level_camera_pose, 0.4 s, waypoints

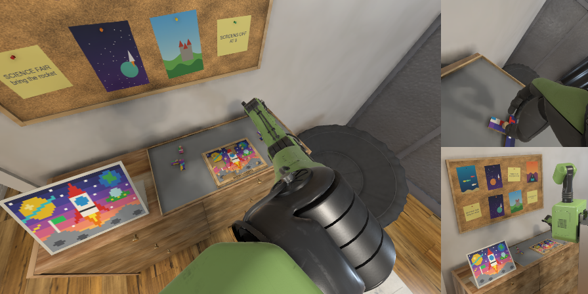R 238 649 633, 1 100 0, 91 -1 42, 18, tips 15 31 125, 24 64 125, 7 63 126, -10 41 66. Base. Head -40 52. Camera 713, 0 79 62, 100 0 0
R560662408501600500591499542018t500500500i500500500m500500500r500500500 B500500500 E500500

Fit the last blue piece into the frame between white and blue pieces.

R560667408500600500591500542017t500501500i500499500m500499500
